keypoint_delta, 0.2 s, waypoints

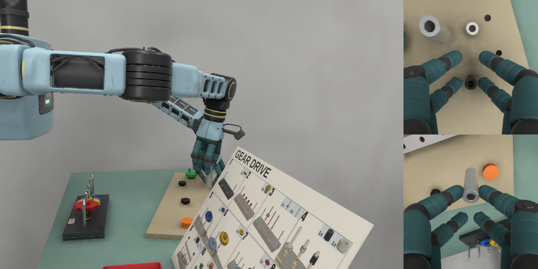R 14 250 911, -16 98 5, -33 0 -95, 14, tips 19 -15 131, 19 16 131, -19 11 130, -19 -11 130. L 52 380 1225, 15 93 34, 91 0 -41, 18, tips 19 17 131, 19 -17 131, -19 -18 131, -19 17 131. Base. Camera 424, 1 17 98, 100 -3 0

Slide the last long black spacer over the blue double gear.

R500500500495499486504500513t500501500i500497499m500499500r500501500 L500504500496499502506499498t500497500i500503500m500504500r500497500 B500500500
